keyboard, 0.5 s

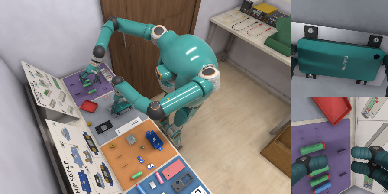R -377 873 827, -44 86 -25, -72 -51 -48, 30, tips 0 -24 129, 12 23 130, -12 23 130. L -156 984 722, 0 100 2, -77 1 -63, 126, tips 0 76 145, 12 -74 147, -12 -74 147. Base. Camera 1008, 0 78 63, 100 0 0

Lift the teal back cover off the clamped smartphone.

R> x1 L> x4 thumb 0 -5 0 index 0 5 0 middle 0 5 0
